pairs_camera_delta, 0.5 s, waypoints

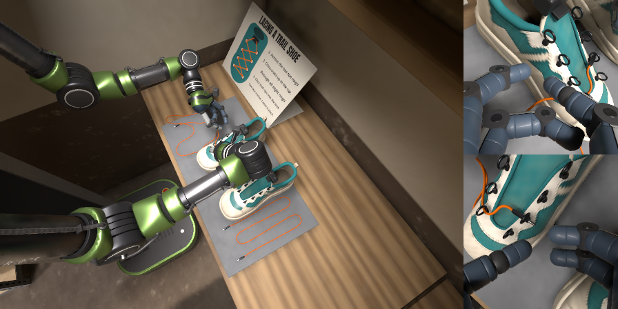R -5 0 751, 4 2 100, 97 25 -5, 14, tips 0 -16 130, 12 15 130, -12 15 131. L -40 -111 801, 59 66 47, -35 72 -59, 0, tips 0 11 145, 12 -18 146, -12 21 97. Base. Camera 800, 0 -41 -91

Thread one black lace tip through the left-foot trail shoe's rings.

R: position x=-7 y=-5 z=+36 rotation rx=+12.8 ry=-5.5 rz=-3.2 grip=-1 thumb thumb_x=+0 thumb_y=+0 thumb_z=+0 index index_x=+0 index_y=-1 index_z=+0 middle middle_x=+0 middle_y=-1 middle_z=+0 | L: position x=+0 y=+0 z=+0 thumb thumb_x=+0 thumb_y=+0 thumb_z=+0 index index_x=+0 index_y=+0 index_z=+0 middle middle_x=+0 middle_y=+0 middle_z=+0 | base forward=+0 left=+0 turn_left=+0.0
